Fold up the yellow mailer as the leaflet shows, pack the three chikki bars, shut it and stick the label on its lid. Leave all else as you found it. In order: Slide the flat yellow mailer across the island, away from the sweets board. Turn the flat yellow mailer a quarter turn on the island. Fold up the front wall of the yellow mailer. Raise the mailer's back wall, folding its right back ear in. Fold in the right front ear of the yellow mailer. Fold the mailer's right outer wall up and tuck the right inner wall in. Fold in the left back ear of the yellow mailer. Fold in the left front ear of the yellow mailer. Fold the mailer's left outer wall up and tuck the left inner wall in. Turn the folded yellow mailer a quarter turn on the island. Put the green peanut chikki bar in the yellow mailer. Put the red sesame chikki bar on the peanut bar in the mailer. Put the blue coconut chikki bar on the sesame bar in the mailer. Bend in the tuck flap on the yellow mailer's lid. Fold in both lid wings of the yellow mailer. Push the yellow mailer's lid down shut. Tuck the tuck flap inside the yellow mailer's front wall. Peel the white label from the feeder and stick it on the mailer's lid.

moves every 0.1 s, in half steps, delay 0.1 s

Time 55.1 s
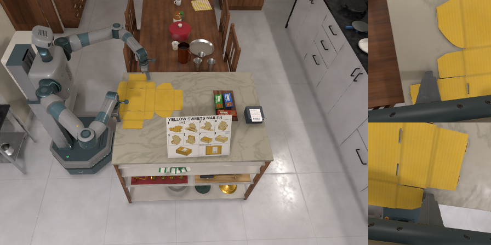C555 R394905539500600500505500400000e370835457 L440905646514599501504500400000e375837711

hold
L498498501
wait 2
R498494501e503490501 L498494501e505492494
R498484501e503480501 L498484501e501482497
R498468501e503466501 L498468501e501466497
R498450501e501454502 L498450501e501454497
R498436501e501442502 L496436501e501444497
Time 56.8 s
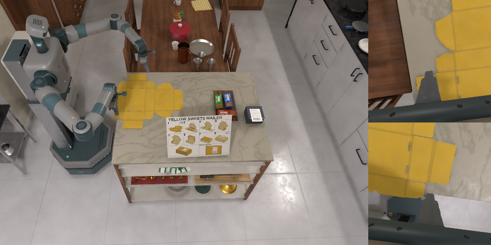C555 R394884539500600500505500400000e370813457 L440883647514599501504500400000e375815711

R498456501e501452502 L496456501e503454495
R498472501 L496470501
hold
hold
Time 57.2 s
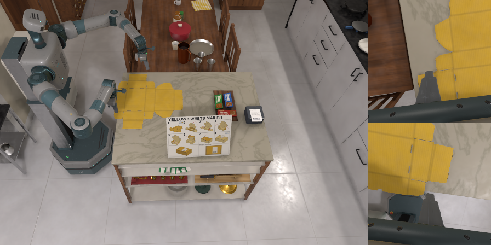C555 R394877539500600500505500400000e370805457 L440876647513599501504500400000e375807711

hold
R518510524 L468508477501500497500
R538524549500500500540 L433522452501500497515
R555538569500500500540 L406532435501500496500
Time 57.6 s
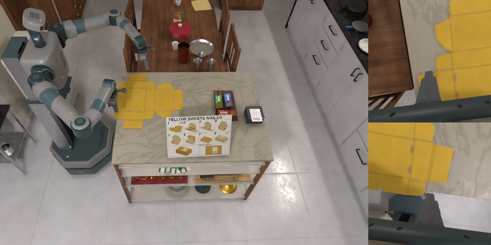C555 R395877539500600500505500400000e371805458 L439876646514599501504500400000e375807711

R561542575500502500540 L401536431
R562542577500502500530 L398536427499502498500e508524485
R562542577 L397536425499502498500e512522479
R562542577 L397536425499502498500
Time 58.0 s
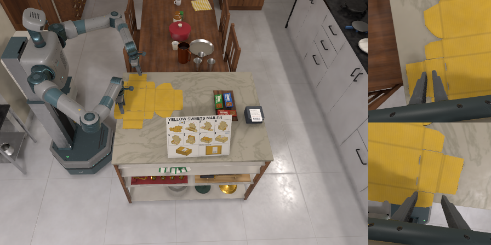C555 R404883551499600500504500400070e380810470 L424882635516599501504501400015e375811710

R564542576 L396536428499500498500
R564542576 L398534427499500498500
R564542576501502497500e535524585 L398536427499500498500
R562542577e531524587 L397536425499502498500
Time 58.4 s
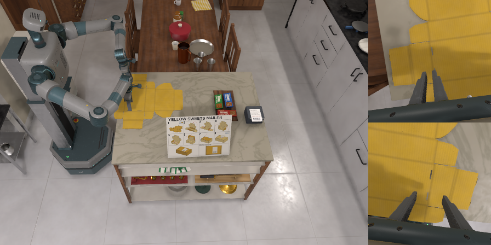C555 R415891563499600500504500400070e388814484 L407888623518598501504500400015e378816705

R560542571e529522587 L397536425499502498500
R541550550 L398536427499502498500
R521556527 L398536427499500498500
R507552508 L399534427499500498500
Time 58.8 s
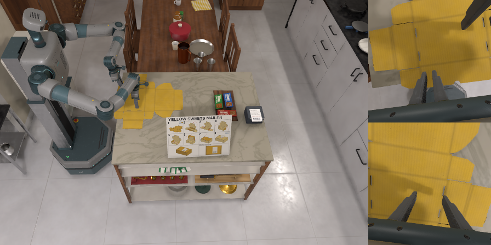C555 R425899575499600500503500400070e393818498 L390895611519598501503500400015e382824694

R501542502 L404538429501500496500
R500528500 L434550450500502487500
L468564472500502481500e495554449
L498564492499500477500
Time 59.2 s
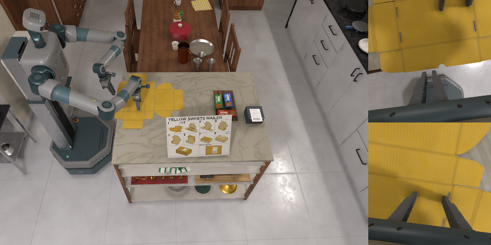C555 R426906576500600500503500400070e393822500 L375901599523597501503501400015e384834679

L516554499500500479500
L526532502
L530510501
L521490502499500496500
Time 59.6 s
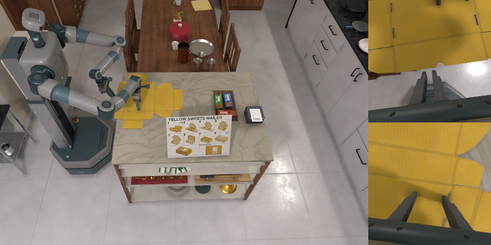C555 R426906576500600500503500400070e393822500 L375910598533594501503500400015e383841676

L511476501
L503466501501500496500
L503458501501500496500
L508452500500500494500e513468494
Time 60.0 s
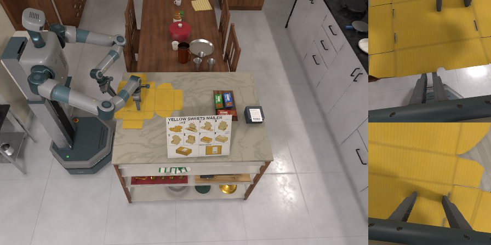C555 R426906576500600500503500400070e393822500 L378909598535594501503500400015e383839677

L515446502500500494500e514460498
L527442506500500494500
L540442513500500494511
L552448519500500492500
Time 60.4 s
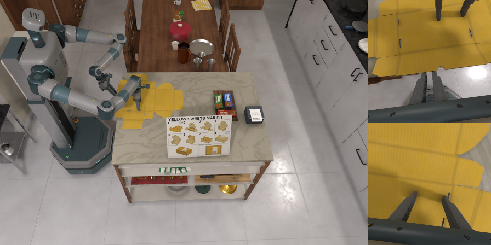C555 R427905576500600500502500400070e393822500 L380901599538593501503500400015e385833676

L564456524500500492516
L574468527500500492500
L580480529501498491517e495462545
L579492532
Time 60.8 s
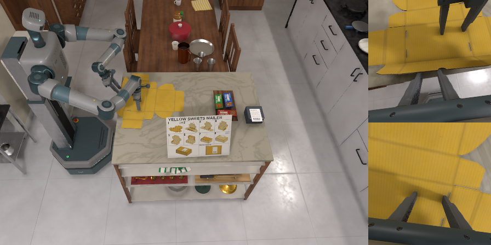C555 R427905577500600500502500400070e393822500 L389894602541591501502500400042e386827682

L575504531500498494500
L569514527
L562520523
L549522516499500498500
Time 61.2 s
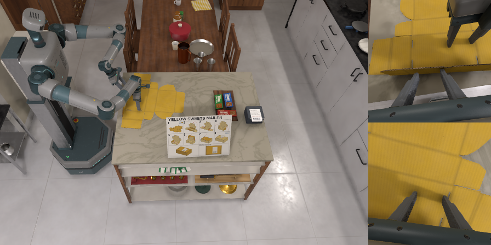C555 R427906577500600500503500400070e393822500 L402894607544590502503500400059e384823689

R496506493 L535522510
R505482475 L521516506
R518458450499500503510
R536448422
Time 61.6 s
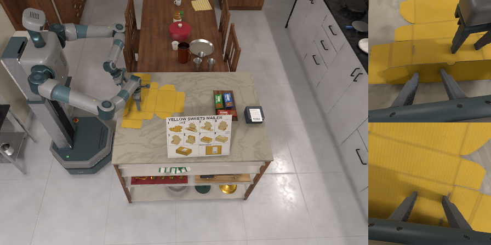C555 R427905576500600500503500400070e393822499 L408897609544590501502500400059e383824692

R546454400498500501500
R554468386
R557476381497500499500
R559480381
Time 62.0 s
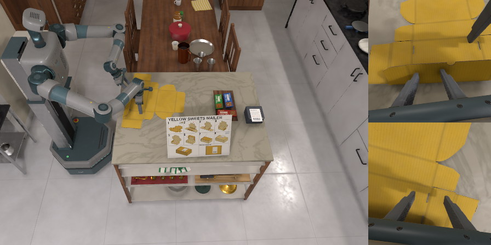C555 R434898561499600499503499400080e390817490 L409897609545590501502500400059e383824692

R556484380
R546496379497500499500
R532512383
R518516417
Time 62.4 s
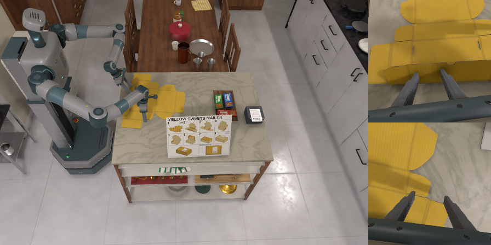C555 R443896541500600499503499400080e386814480 L409897609545590501502500400059e383824692

R509510455
hold
L499504503
hold
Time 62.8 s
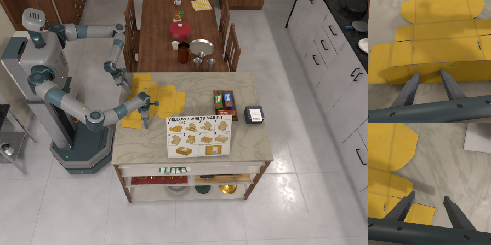C555 R446898530500600498503498400080e383815476 L409897609545590501502500400059e383824692

hold
R491518497498508501500 L501502502503510501500
R484536495498516501500 L505504503503518501500
R482546497498516501500 L509514503e496494514
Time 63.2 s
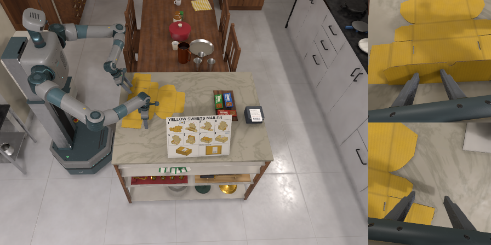C555 R446898530500600498503498400080e383815476 L409897609545589501502500400059e383824692

R488540502500512500500 L511526503500510500500e495504510
R494526508 L509532501
R497514516 L505538503
R501504516 L505540503
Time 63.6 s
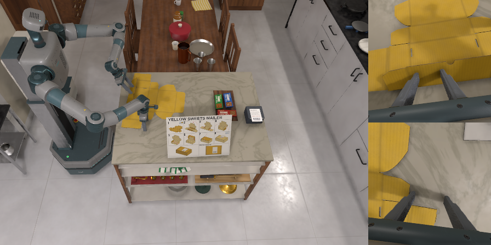C555 R443905530499600497494497400080e383819476 L411898609545589497494500400059e382823694

R502500514
R502494508 L501524504
R502484508 L501508502
R502470508 L501508502
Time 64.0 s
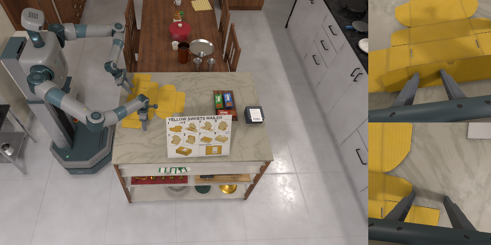C555 R443906532500600497494497400079e383819477 L411899609547588497494500400059e381824694

R502456512 L503514501
R499448517 L501526502
R499444523 L501536502
R498444534 L501540502
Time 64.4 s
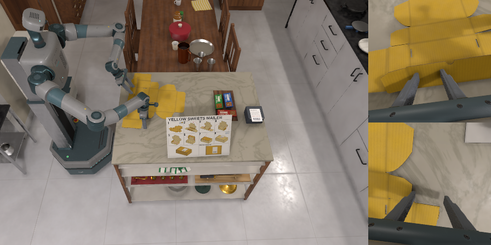C555 R444901532500600497494497400079e384817477 L412899609546589497494500400058e382824694

R501448544
R502454552 L499524503
R504460560 L497510503e503492497
R503470564 Le503492497
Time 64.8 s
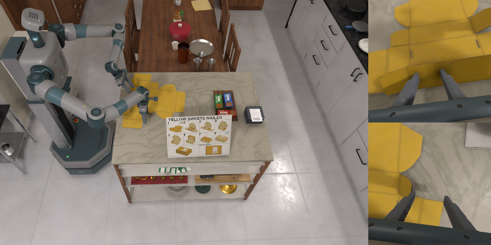C555 R444892538500600497494497400079e386813480 L412899609548588497494500400058e381825694

R504478566501500502500 L499514503
R503478558504500507500 L499526503
R506480544507502515500 L501536502
R505512528505502523500 L499540503
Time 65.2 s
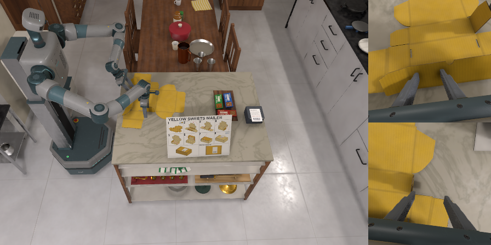C555 R445887548498600498494498400080e389811487 L412899609546589497494500400058e382824694

R504552520503500530500 L499540503
R502586512503500535500 L499534503
R504592511503500535500 L497528503
R503568516501500531500 L497520503
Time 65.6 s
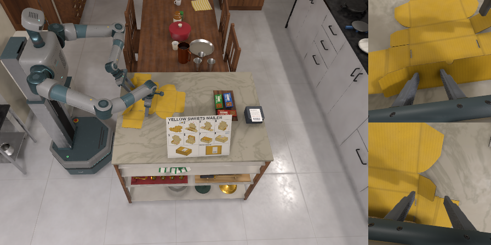C555 R445893552482598501494500400080e393816498 L412900609548588497494500400058e382825694

R501536525502500527500 L497516503
R499500532501500523500 L497514503
R498478532500500519500
R498466532500500515500
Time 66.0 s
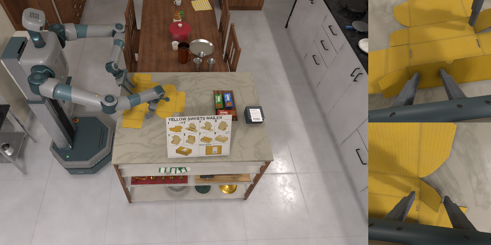C555 R446902555465594503494500400080e396822513 L412899609546589497494500400058e382824694

R499468530500500513484
R497482524
R496496520
R495504510
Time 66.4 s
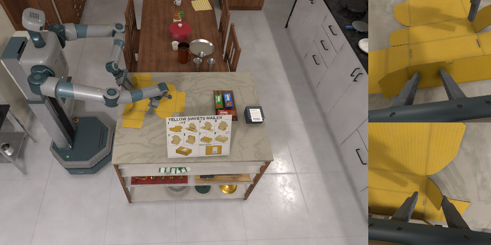C555 R446897559458591503493500400063e398820525 L412899609546589497494500400058e382824694

R495504504
hold
R498500501500500500466
R498500501
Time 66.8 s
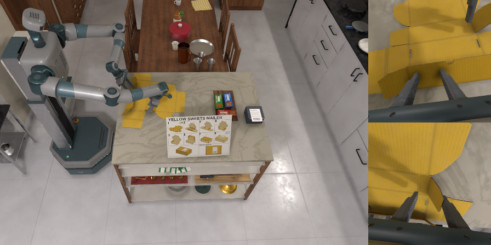C555 R446897562457590502494500400064e398821526 L412900609546589497494500400058e382824694

hold
hold
R496500499500500500470
hold
